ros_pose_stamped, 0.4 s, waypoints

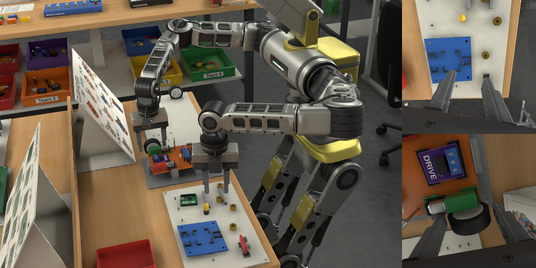R 510 -93 52, 0 0 -100, 100 -9 0, 66. L 436 317 151, 0 0 -100, -94 34 0, 38. Base. Camera 770 1292 948, -25 -81 -53, -95 32 -5
right_pose: {position: {x: 0.5096, y: -0.0928, z: 0.0524}, orientation: {x: 0.737, y: 0.676, z: -0.001, w: 0.001}}
right_gripper: {position: 0.0665}
left_pose: {position: {x: 0.4359, y: 0.3170, z: 0.1507}, orientation: {x: 0.574, y: -0.819, z: 0.000, w: 0.000}}
left_gripper: {position: 0.0379}
base: {forward: 0.0000, left: 0.0000, turn_left: 0.000}

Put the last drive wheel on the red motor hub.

right_pose: {position: {x: 0.5051, y: -0.1012, z: 0.0892}, orientation: {x: 0.739, y: 0.674, z: 0.001, w: 0.000}}
left_pose: {position: {x: 0.4362, y: 0.3169, z: 0.1506}, orientation: {x: 0.574, y: -0.819, z: 0.000, w: 0.000}}
base: {forward: 0.0000, left: -0.0002, turn_left: 0.000}
